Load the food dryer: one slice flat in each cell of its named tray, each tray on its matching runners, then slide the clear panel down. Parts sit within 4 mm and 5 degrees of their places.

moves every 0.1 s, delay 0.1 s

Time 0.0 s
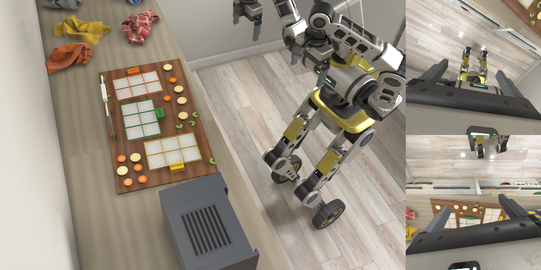C551 R538736566500600500553500415110e566711626 L581725496500600500446500584110e642705478

hold
B504500501
B514500504
B527500509
B540501513
B551501516
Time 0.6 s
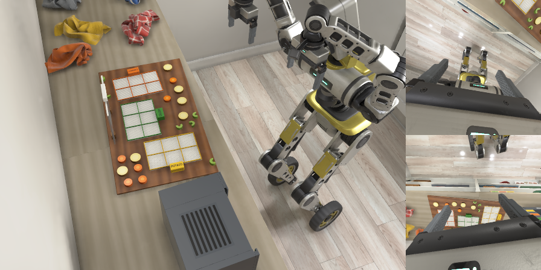C551 R532736560500600500555500416110e560711622 L576725491500600500445500583110e638705475

B558501518
B560501519
B560501519
B556501518
B550501516
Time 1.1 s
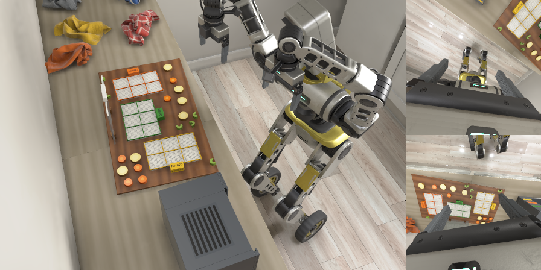C551 R505736534500600500561500420110e530711599 L554725468500600500439500579110e618705458

B540500513
B528500510
B515500505
hold
hold
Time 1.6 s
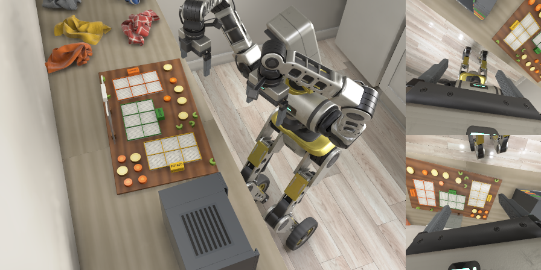C551 R492736520500600500563500423110e512711583 L543725456500600500436500577110e606705446

hold
hold
hold
hold
hold
R499513502501500498460e489508504
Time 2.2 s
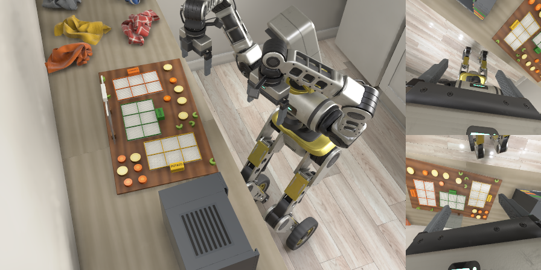C551 R493736521500600500563500423110e513711583 L544725457500600500436500577110e606705446

R497529504503501496460e482515508
R495546507505502494460e481518511
R494559509506502493466e481520512
R494564510506502492500e480521510
R494565510506503492500e480522507
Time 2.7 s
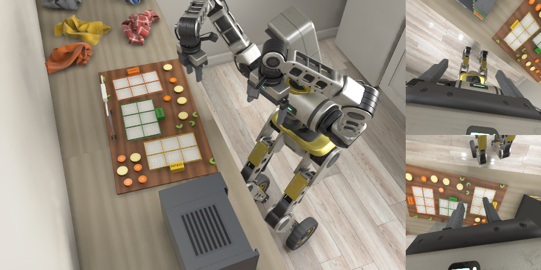C551 R491755524508599507562500421036e504718587 L544725457500600500436500577110e606705446

R495565510506503492500
R495564510506502491500
R495562509506502492500
R495560508506502492500
R497557506505502493500
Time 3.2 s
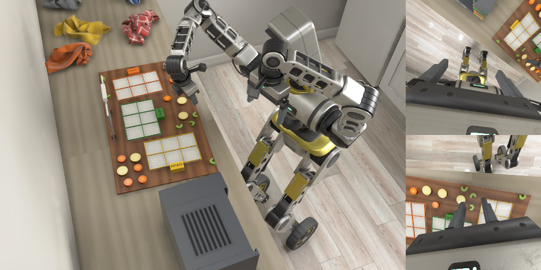C551 R488790529525595517558500418036e494730588 L544725457500600500436500577110e606705446

R498553504504502495500
R499543502502501497500
R499532501
R499519500500500500500
R500508500
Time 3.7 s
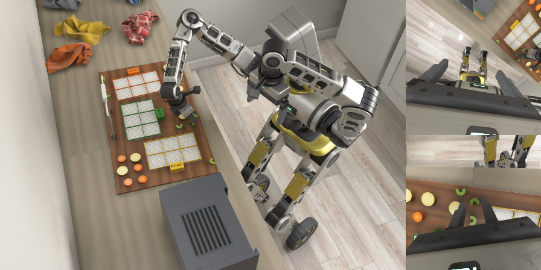C551 R487816531533591523556500417036e486738583 L544725457500600500436500577110e606705446

hold
R500500500
hold
hold
R501510500
R501520501
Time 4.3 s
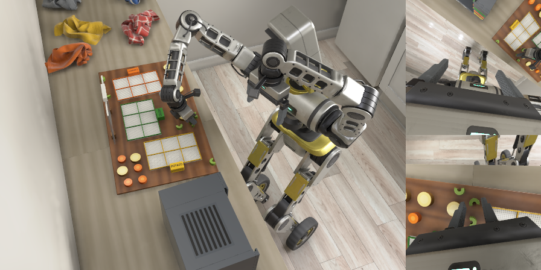C551 R487819531533591523556500417036e485738582 L544725457500600500436500577110e606705446

R501518501
R500510500500501499496
hold
R500501500500500500496
hold
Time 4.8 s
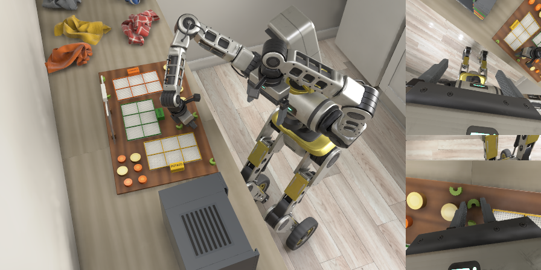C551 R487826531534591523555500417032e484741580 L544725457500600500436500577110e606705446

R500500500500500500496
hold
R500498500500500500496
R500487500500499500500
R497475500500495500500
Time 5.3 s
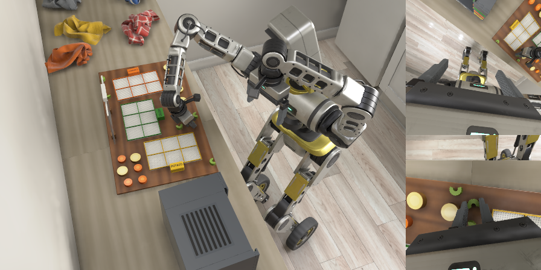C551 R487825531534591523555500417026e484741580 L544725457500600500436500577110e606705446

R486473500500481500500
R475479499500466500500
R470489498500458500500
R468496497500456500500
R468499497500455501500
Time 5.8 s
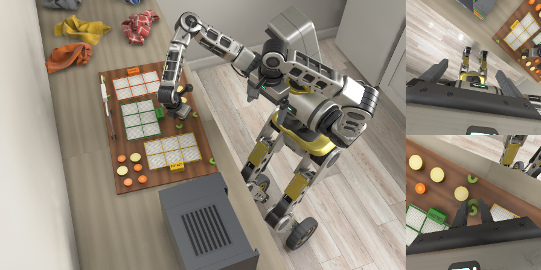C551 R478814531521591535586499449026e485737576 L544725457500600500436500577110e606705446

R468500496500455501500
R468501496500455500500
R468500495500456500500
R468500494500456500500
R469500493500455500500e499507513
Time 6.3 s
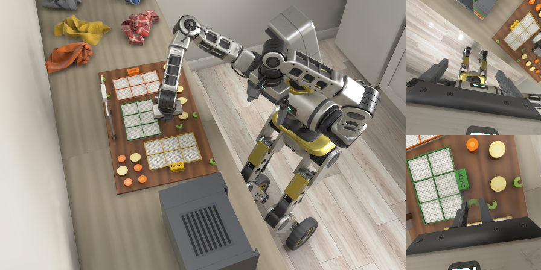C551 R460814529488591539595500530026e484737572 L544725457500600500436500577110e606705446

R469500492499455500500
R470500492499455500500
R470500492500455501500
R471500491500455501500
R471500491500456500500
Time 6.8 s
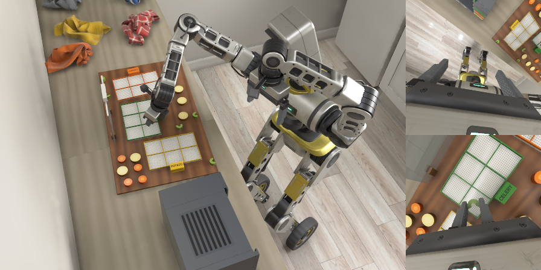C551 R443814525463592516540500592026e484741581 L544725457500600500436500577110e606705446

R471501491500459500500
R473505493500470501500
R478508495500482501500
R487508497500491500500
R496505499
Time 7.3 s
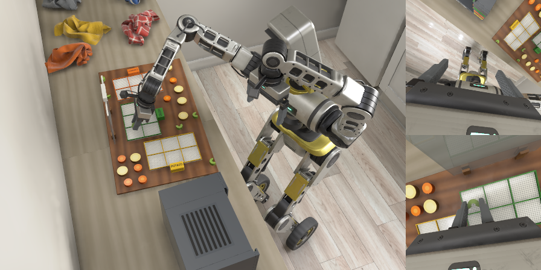C551 R428816521460591491478500598026e483747587 L544725457500600500436500577110e606705446

R501503500
R501501500
hold
hold
R501511500500501500500
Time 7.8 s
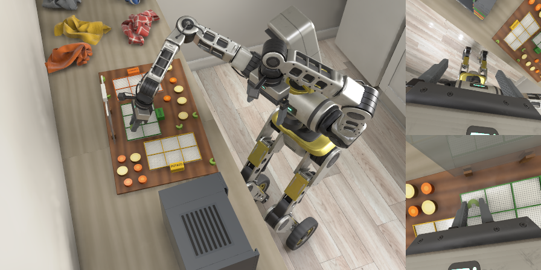C551 R427818520461591490475500597026e483748587 L544725457500600500436500577110e606705446

R501520500
R500517500500501500500
R500508500500501500510
R500503500500500500507
R500499500
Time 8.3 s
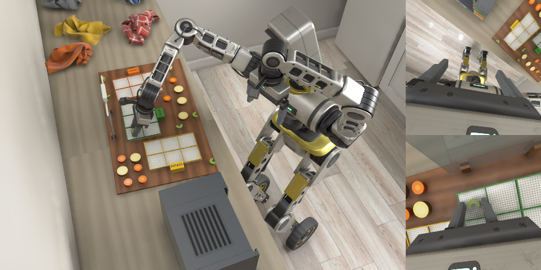C551 R427824520460591491477500597035e482749585 L544725457500600500436500577110e606705446

R500487499
R498475494499497501507e502496503
R492475473498487504500e498496491
R486483451498476507500e494495475
R483493437496470509500e492496463
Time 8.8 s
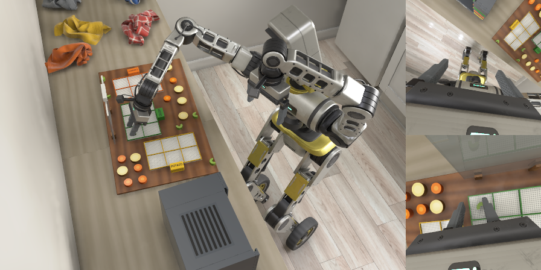C551 R425815512459589483464501593040e482748584 L544725457500600500436500577110e606705446

R483500435495470509500
R487506449496479506500
R491510467497488503500
R495509484
R499506495
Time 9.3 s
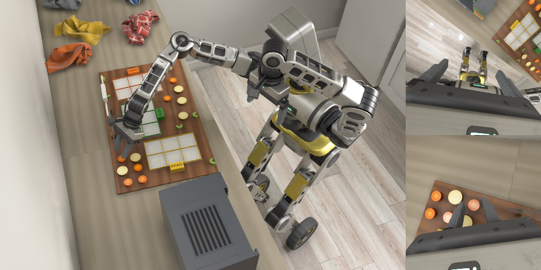C551 R418817487460584462431500573040e477751566 L544725457500600500436500577110e606705446

hold
hold
hold
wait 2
R500511500
R500520501499499501500
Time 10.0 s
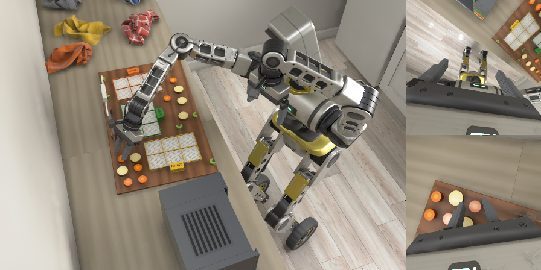C551 R418818486460583462431500572040e477752565 L544725457500600500436500577110e606705446

R500518501e499502496
R500510501500500500488e500498495
R500503499
hold
hold
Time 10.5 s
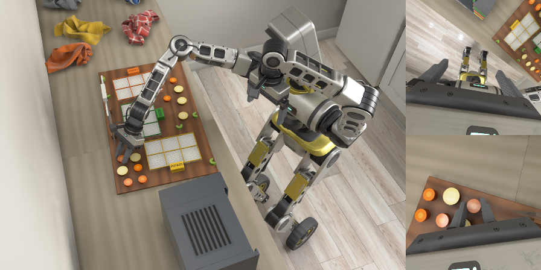C551 R418825486460583461430500572031e477753564 L544725457500600500436500577110e606705446

R500500500
R500489501
R501477505500501500500
R503472523500505500500
R505477545500509500500
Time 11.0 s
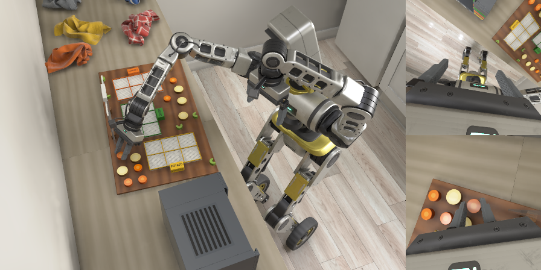C551 R418818488459583461431500573031e477750565 L544725456500600500436500577110e606705446

R505488559500514500500
R504497565500517499500
R501500568500519499500
R498501569501519500500
R495501569501519500500
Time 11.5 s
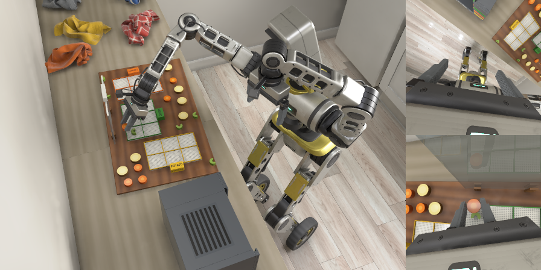C551 R420813521450583475456501590031e485747591 L544725457500600500436500577110e606705446

R493501569500519500500
R490501569500519500500e519540539
R488501568501519500500e518546531
R484501567501518499500
R482502563501515499500
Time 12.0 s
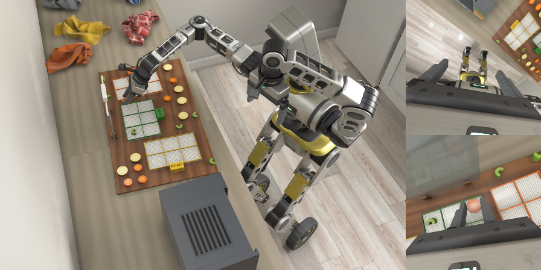C551 R415814558444583493489501599031e495765613 L544725457500600500436500577110e606705446

R485506550501510500500e508529507
R490510533501505500500e505517503
R494508517
R497505506
hold
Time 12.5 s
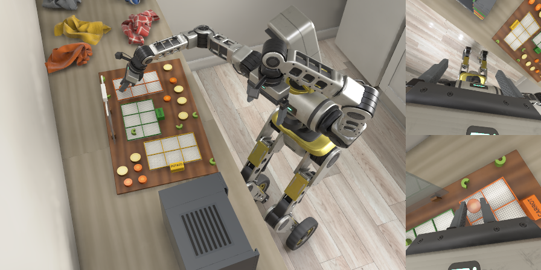C551 R410817577444583500501500600031e500780617 L544725457500600500436500577110e606705446

hold
hold
R501510500500501500500
R501519500
R501517501
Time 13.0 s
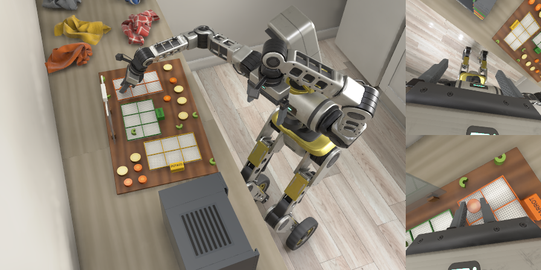C551 R410820577444583501502500600031e500781617 L544725457500600500436500577110e606705446

R500509501500500500506
R500503500
hold
hold
R500498500
R500487499
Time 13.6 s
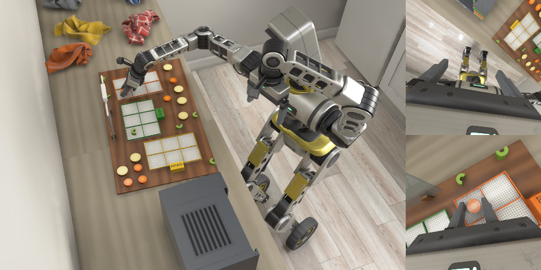C551 R410824577444583501502500600037e500782617 L544725457500600500436500577110e606705446

R500478498
R501483499
R501494500e499507498
Re500515497
Re500518496
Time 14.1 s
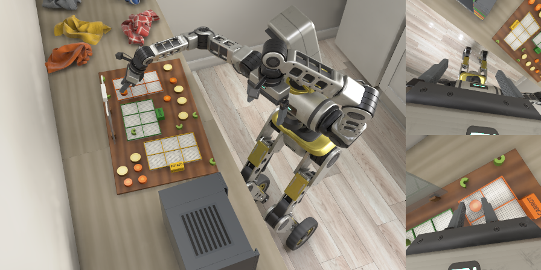C551 R410817577444583501502500600037e500782617 L544725457500600500436500577110e606705446

Re499517495
Re499518494
R500500500500500500503e499521492
R503496488e495511491
R507490470500501499500e488495490
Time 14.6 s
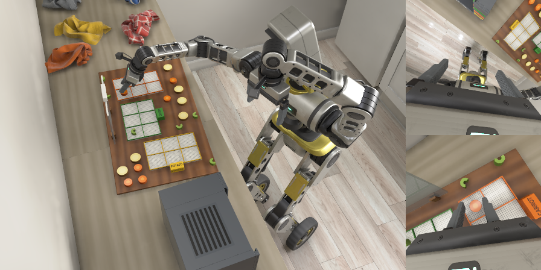C551 R410817576444583501502501600040e499792613 L544725457500600500436500577110e606705446

R511487459500502499500e483493485
R513493453500503498500e481507475
R514500449500504497500
R514501443500504497500
R516500439499504498500
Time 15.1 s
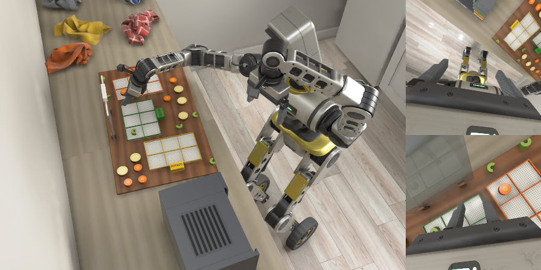C551 R417814552448585504507500600040e490795602 L544725457500600500436500577110e606705446

R517500437499505498500
R517501437499505497500
R516501437500504496500
R516502438500504497500
R517502437499505497500
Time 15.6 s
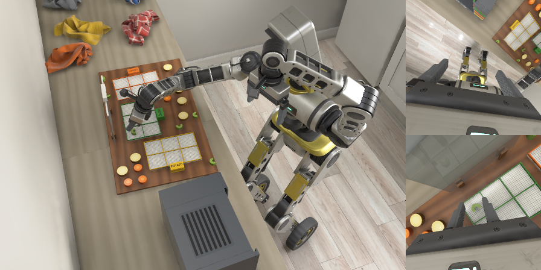C551 R426814517453588508516500599040e481801572 L544725457500600500436500577110e606705446

R517501437499505497500
R517501438499504497500
R517502438499504497500
R517501437499504497500
R517501438499503498500
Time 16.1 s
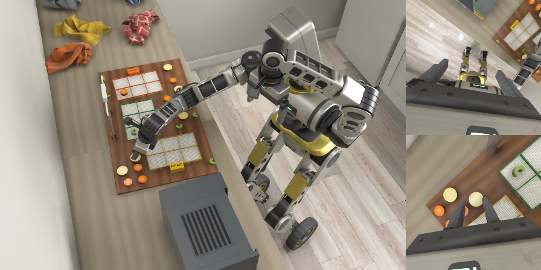C551 R435815482459591511525499597040e482797540 L544725457500600500436500577110e606705446

R513505451499502499500
R508509467
R504509483
R501507494
hold
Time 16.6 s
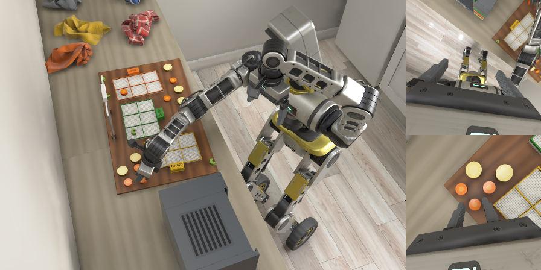C551 R440818463461591512527499596040e489790520 L544725457500600500436500577110e606705446

hold
hold
R501511501
R501521501
R500518500
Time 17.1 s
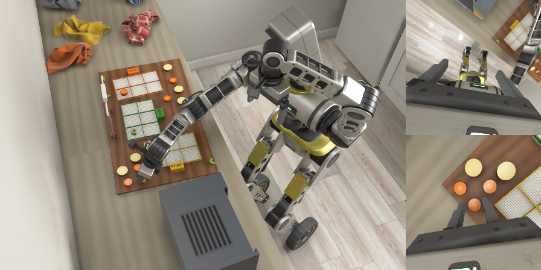C551 R440822463461591511527500596040e489792520 L544725457500600500436500577110e606705446

R500509500500500500488
R500504500
hold
hold
R500498500
R500488501
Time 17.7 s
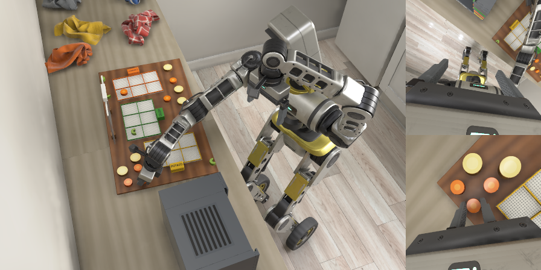C551 R440825463461591511527500596031e490794521 L544725457500600500436500577110e606705446

R499476505
R497473524500501500500
R494478544500502500500
R492488558500504500500e476505553
R492496565500505500500e474497566
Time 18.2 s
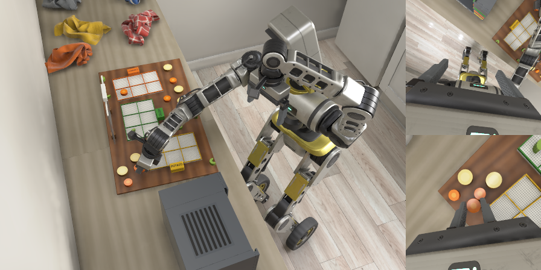C551 R439815473460591511528501596031e485794528 L544725457500600500436500577110e606705446

R493501568501505499500e480494569
R493502568501505499500e488493567
R493501567500505499500e494487567
R492500567500505499500e499478568
R492500567500505499500e506479565
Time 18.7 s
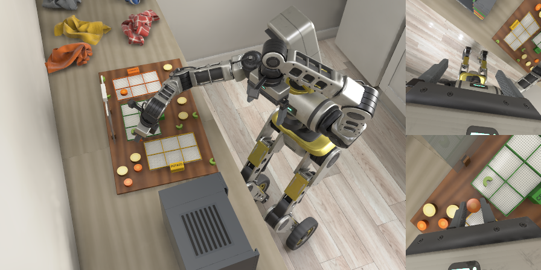C551 R435814509461591515537500593031e476791565 L544725457500600500436500577110e606705446

R493501566500505499500e513486560
R493501566500505500500
R492500566500505500500
R492499566500505500500
R492500566501504500500
